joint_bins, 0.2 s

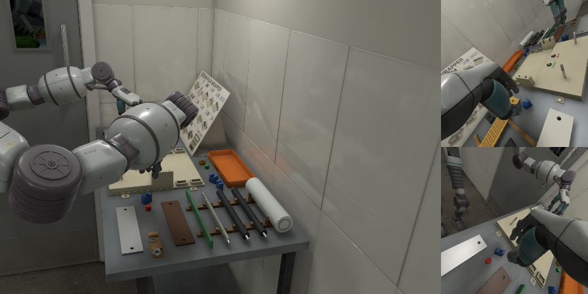R joints 75 30 -64 88 97 -82 -70, 654 -21 918, 0 1 -100, -47 88 0, 30, tips 22 32 153, 34 83 154, 9 83 155. L joints 23 43 7 101 74 -68 -39, 647 435 901, 16 -13 -98, -76 62 -21, 30, tips 21 -32 153, 33 -83 154, 9 -83 154. Torso joints 516. Base. Camera 523 -1140 1476, 28 88 -39, 96 -28 5

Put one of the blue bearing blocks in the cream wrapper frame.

127 126 126 123 129 123 115 66 128 128 128 128 128 128 128 128 128 128 128 128 128 128 128 128 65 128 128 128 128 128 128 128 128 128 128 128 128 128
